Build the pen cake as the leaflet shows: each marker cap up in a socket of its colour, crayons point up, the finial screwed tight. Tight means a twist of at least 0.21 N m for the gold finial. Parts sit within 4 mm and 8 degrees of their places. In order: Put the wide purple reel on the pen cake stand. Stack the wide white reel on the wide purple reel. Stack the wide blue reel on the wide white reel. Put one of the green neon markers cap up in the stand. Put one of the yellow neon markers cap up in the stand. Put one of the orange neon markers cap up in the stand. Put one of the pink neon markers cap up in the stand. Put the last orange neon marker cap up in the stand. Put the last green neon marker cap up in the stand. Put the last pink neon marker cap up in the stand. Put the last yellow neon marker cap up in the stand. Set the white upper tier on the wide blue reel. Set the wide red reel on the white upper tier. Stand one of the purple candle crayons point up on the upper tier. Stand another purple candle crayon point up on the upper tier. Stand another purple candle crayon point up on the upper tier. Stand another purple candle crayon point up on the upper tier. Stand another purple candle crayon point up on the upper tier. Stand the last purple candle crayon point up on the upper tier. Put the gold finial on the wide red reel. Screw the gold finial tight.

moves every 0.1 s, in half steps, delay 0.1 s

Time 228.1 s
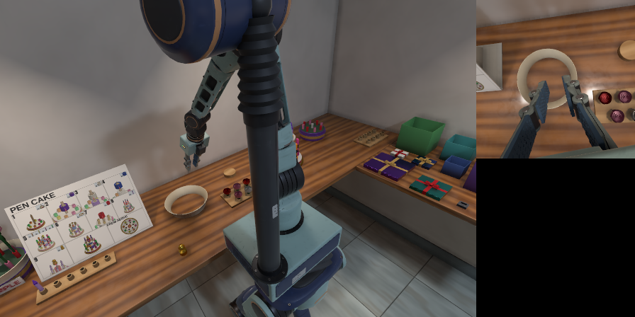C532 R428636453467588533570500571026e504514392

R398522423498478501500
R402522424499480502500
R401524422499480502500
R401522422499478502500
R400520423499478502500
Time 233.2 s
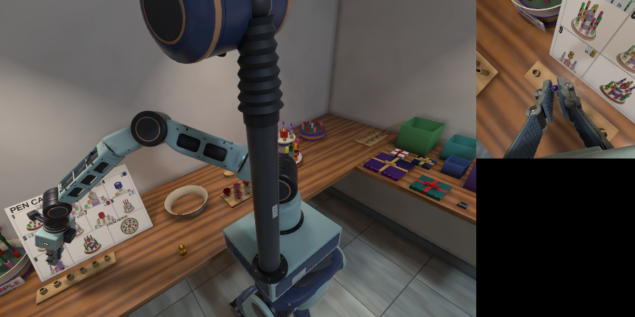C532 R330663377450587502506501600010e438557394

R599484578501522498500e558420509
R602486577499520498500e560426504
R600484577499520496500e557434499
R598486578501520496500e557442497
R598486576501522498500e557448497
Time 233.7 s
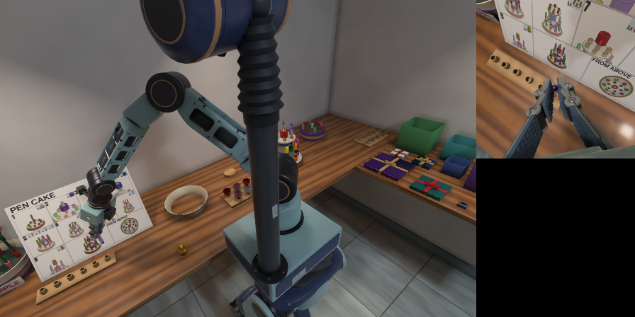C532 R357658398452587512525500597010e455537394

R600484577501522498500e557452497
R599482578501520498500e557456497
R599484578501520498500
R599486578501522498500
R598486576501522498500
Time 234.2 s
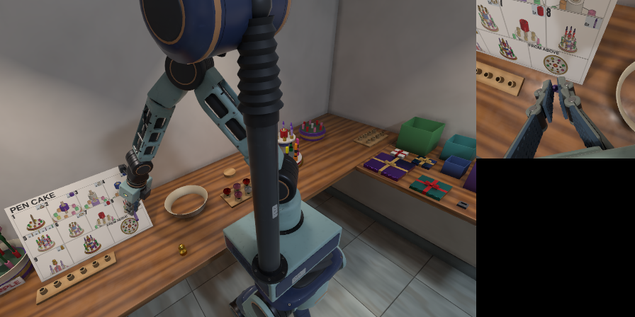C532 R385653420455587521544501590010e471525392

R600484577501520498500
R600484577501520498500
R599486574499520498500
R598486576501522498500
R598484576500522500500
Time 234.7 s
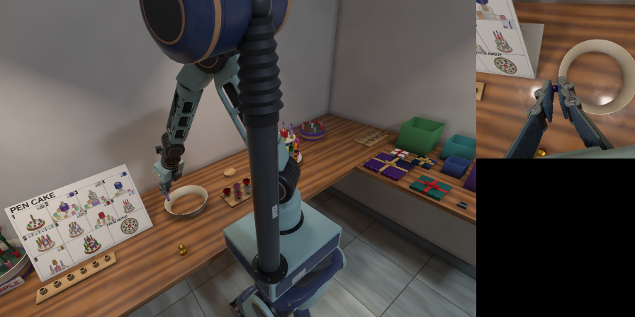C532 R412649441461587529560500580010e487518394

R601484575500520500500
R601484575501520498500
R601484575501522498500
R601482573501522498500
R606482576501520498500e546494499
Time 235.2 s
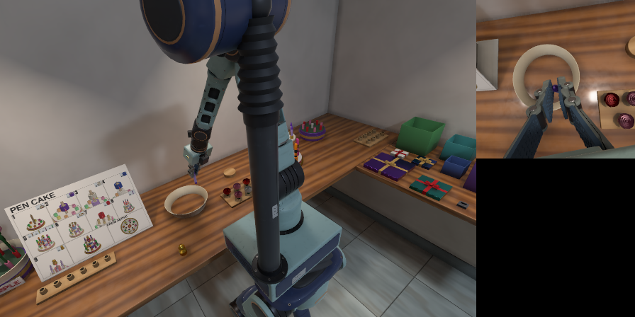C532 R440644461467587536575501566010e503515398

R607482574501520498500
R612480578501522498500
R611482576501522498500
R609482573502522499500
R611482569502522499500
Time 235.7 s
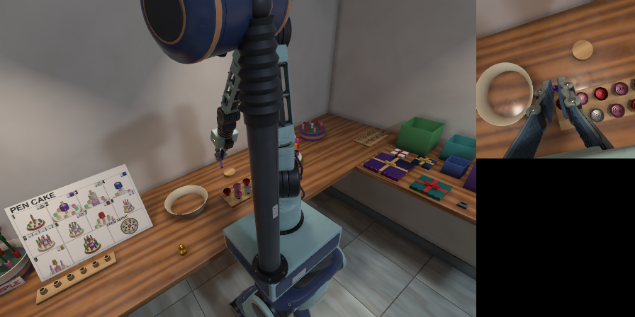C532 R468640481475587542586501551010e514514399

R613482570501522498500
R609484567501522498500
R609482567500522500500
R611482567500522500500
R612482565501520498500
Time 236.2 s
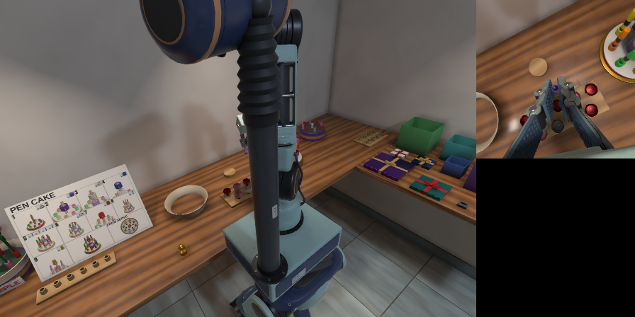C532 R498635500483588545595501533010e522516403

R608484564501520498500
R610484565501522498500
R609484567502522499500
R607482566502522499500
R606484564501520498500
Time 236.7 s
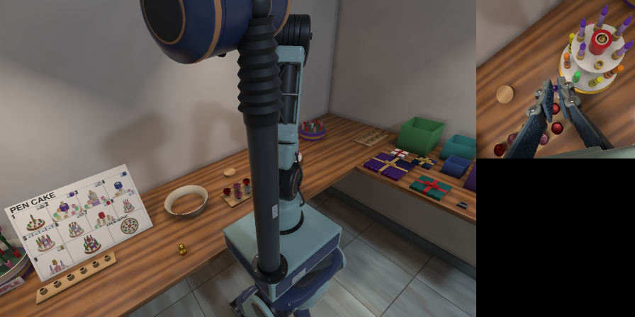C532 R527630518493587548599501514010e529519412

R599490559501520498500
R571506542502514499500
R535524521502508499500
R514522508
R501510502
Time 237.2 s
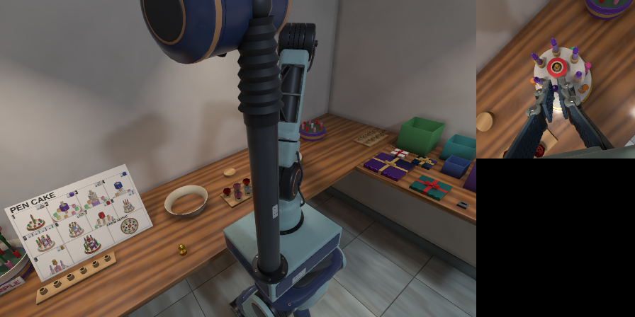C532 R543633528498587549600500503010e534524420

hold
hold
R500504500499500502500
R501508498497500503500
R501512498
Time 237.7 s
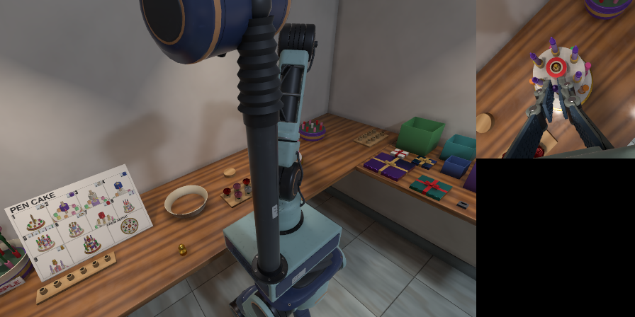C532 R543634528498588548600501503010e535525421

R500514500
R500516500
R500518500
R500522500
R500524500
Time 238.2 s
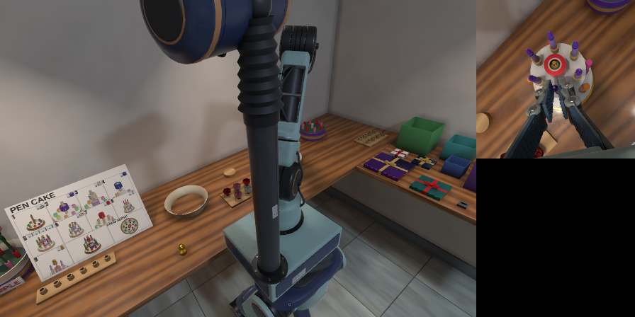C532 R543639528497588548600501503010e536526423

R500514500
R500504500
hold
hold
hold
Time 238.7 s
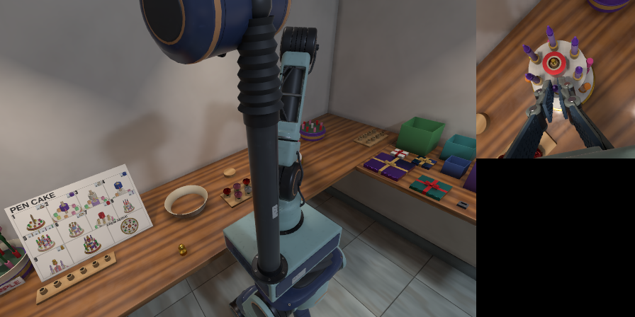C532 R543640528497588548600501503010e536527424

hold
hold
hold
hold
hold
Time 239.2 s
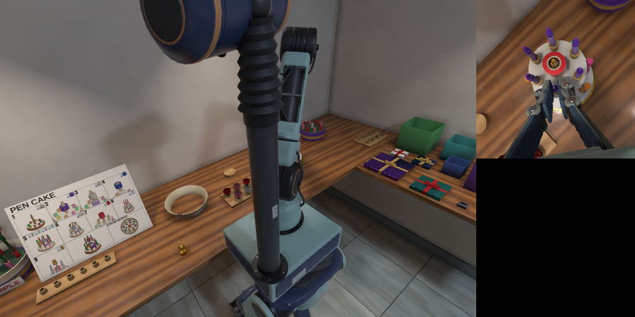C532 R543640528497588548600501503010e536527424

hold
hold
hold
hold
R500502500500500500514
R500502500500500500513
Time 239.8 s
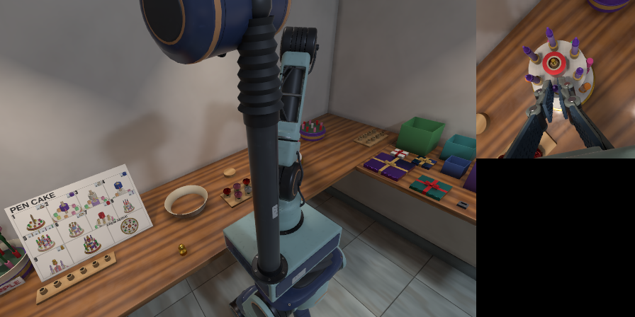C532 R543640528497588548600501503011e536527424

hold
R499500502
hold
hold
hold
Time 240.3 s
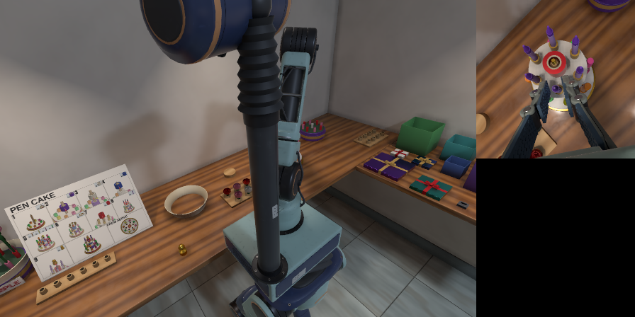C532 R543641528497588548600501503023e536527424

hold
hold
R500496500
R500474500
R499446498
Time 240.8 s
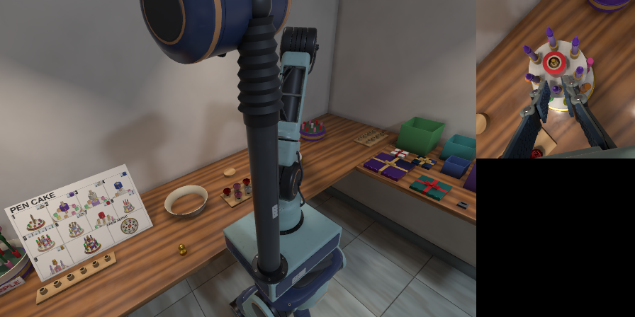C532 R543638528497588548600501503023e536526423

R490420491500498500500
R477412480498492499527
R454432459495486496500
R432466442494480494500
R417496431494476494500
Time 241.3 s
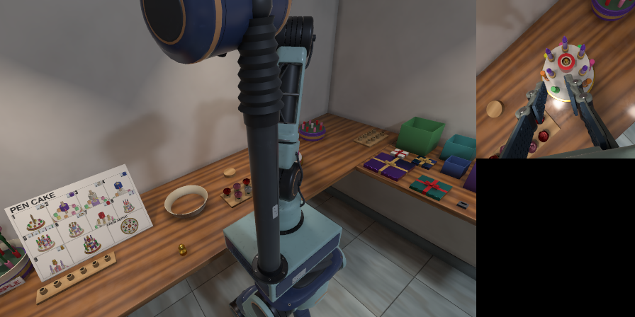C532 R534620520495589545599499513046e528518409

R417514429492476493500
R420526432492476493500
R420532432492476493500
R420532432493476496500
R420532432493476496500
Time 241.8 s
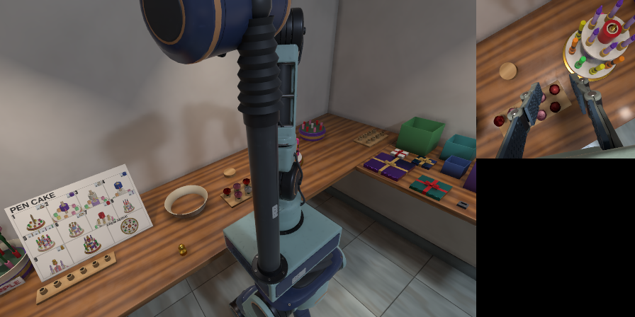C532 R511627500491592539593494535050e520514399

R419534429491476495500
R420532432492476493500
R420532432492476493500
R422530432493476496500
R423532430493476496500
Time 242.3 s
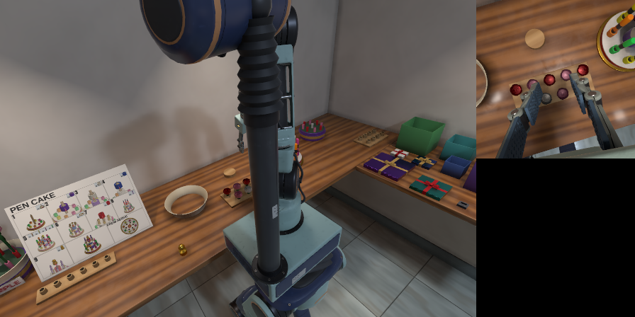C532 R490636481489595530582491556050e515513394

R422532428492476493500
R422532428492476493500
R425532429493476496500
R425534425493474496500
R425534423491476495500
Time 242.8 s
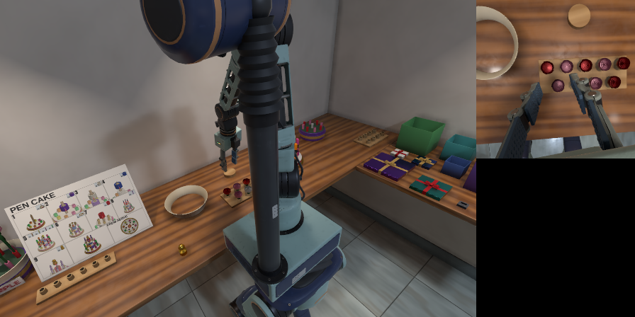C532 R469644460490597522567490574050e511513394

R426534421491476495500
R430532422493476496500
R431534418493474496500
R435534418492476493500
R438532416492476493500
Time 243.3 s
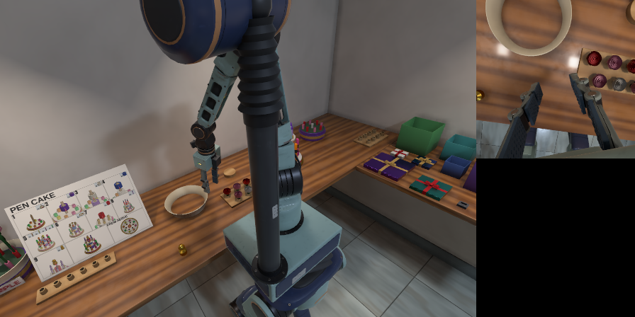C532 R450654438492599513548492588050e504516401

R438532414493476496500
R443532412493476496500e455518532
R446532408491476495500
R447534406491476495500
R448534405491476495500
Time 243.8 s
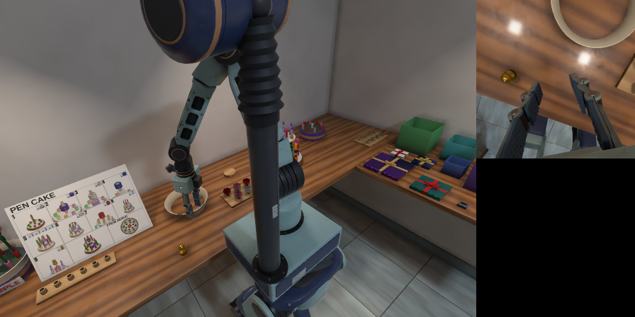C532 R435662413496600505526496597050e489521409

R450532410493478496500
R455534415493478496500
R465538435495484496500
R480538463496490499500
R492522485
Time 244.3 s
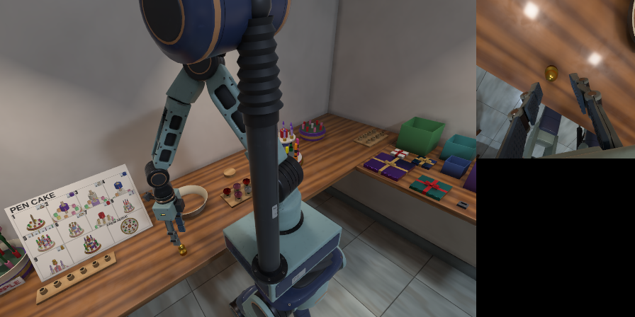C532 R425671394500600501510499600050e474528410

R499506498
hold
hold
R500518500
R500538500
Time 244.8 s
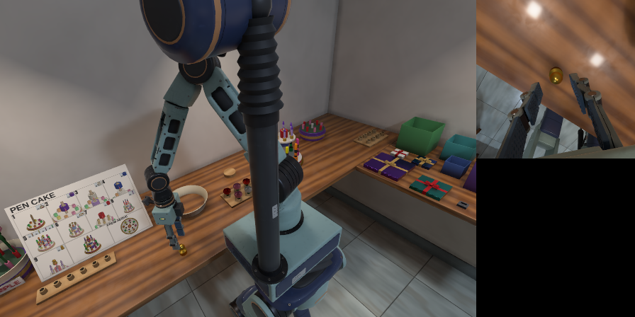C532 R425675393500600500509500600050e470531410

R500554500
R500558500500498500500
R500548500
R500536500
R500518500
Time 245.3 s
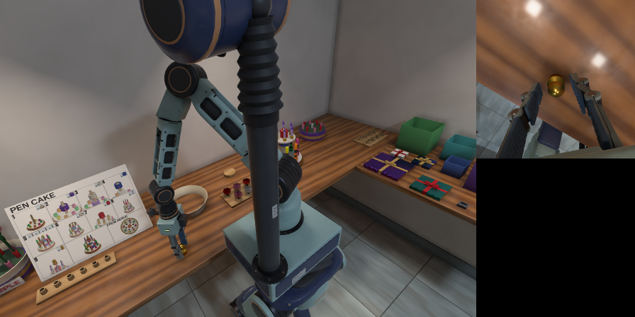C532 R424688393500600500508500600050e459539409

R502506501
hold
R500500500500500500466
hold
hold
